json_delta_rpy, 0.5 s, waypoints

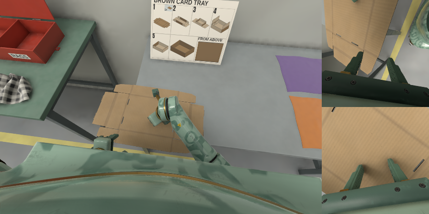R 365 53 798, 23 24 -94, 72 -70 0, 60. L 206 205 840, 51 0 -86, -86 -1 -51, 60. Base. Head 7 63. Camera 113 8 1400, 45 5 -89, 12 -99 0

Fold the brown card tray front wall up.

{"right": {"position": {"x": -28.3, "y": 16.3, "z": -0.3}, "rotation": {"roll": 0.2, "pitch": 0.2, "yaw": 0.1}}, "left": {"position": {"x": 0.1, "y": -0.1, "z": -0.2}}}
